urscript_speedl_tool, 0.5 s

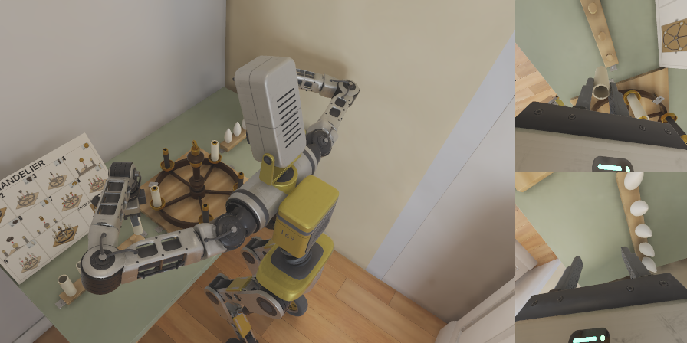R 109 963 1186, 0 100 1, -68 0 74, 71. L -303 981 669, 0 100 0, -30 0 95, 27. Base. Camera 1147, 6 74 67, 100 -8 0

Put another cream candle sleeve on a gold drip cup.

speedl(in_tool([0.000, 0.000, 0.000, 0.00, 0.00, 0.00]), a=5) # right
rq_move(91) # right
speedl(in_tool([-0.207, 0.066, -0.074, 0.00, 0.00, 0.00]), a=5) # left
rq_move(215) # left
set_base([0.000, 0.000, 0.000])
